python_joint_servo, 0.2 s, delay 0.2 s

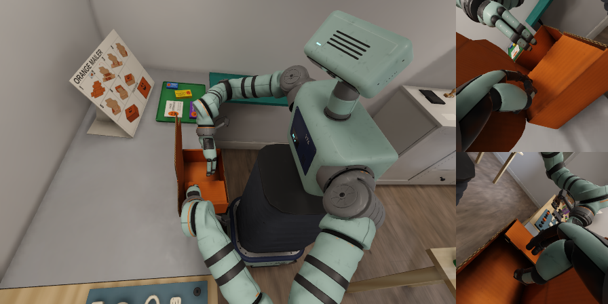R joints 60 40 -42 117 106 -82 4, 403 6 884, -1 14 -99, -9 99 14, 36, tips 13 14 105, 18 62 106, 3 63 105. L joints 51 61 -40 118 106 -69 -10, 457 125 850, 10 -8 -99, -13 99 -9, 0, tips 27 -66 79, 24 -93 101, 5 -33 53. Torso joints 175. Base. Camera 454 410 1486, -16 -61 -78, -99 7 14
right.servo_j([1.055, 0.691, -0.737, 2.048, 1.856, -1.439, 0.067])
right.gripper.move(0.036)
right.move_thumb(0.013, 0.014, 0.105)
right.move_index(0.018, 0.062, 0.106)
right.move_middle(0.003, 0.063, 0.105)
left.servo_j([0.895, 1.071, -0.690, 2.054, 1.843, -1.200, -0.171])
left.gripper.move(0.000)
left.move_thumb(0.027, -0.066, 0.079)
left.move_index(0.024, -0.093, 0.101)
left.move_middle(0.005, -0.033, 0.053)
torso.move(0.175)
base.move(0.000, 0.000, 0.000)

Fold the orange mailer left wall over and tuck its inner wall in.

right.servo_j([1.099, 0.501, -0.777, 1.938, 1.767, -1.404, 0.062])
right.gripper.move(0.030)
right.move_thumb(0.013, 0.018, 0.104)
right.move_index(0.018, 0.061, 0.106)
right.move_middle(0.004, 0.061, 0.105)
left.servo_j([0.896, 1.071, -0.691, 2.054, 1.841, -1.200, -0.169])
left.move_thumb(0.028, -0.065, 0.080)
left.move_index(0.024, -0.091, 0.102)
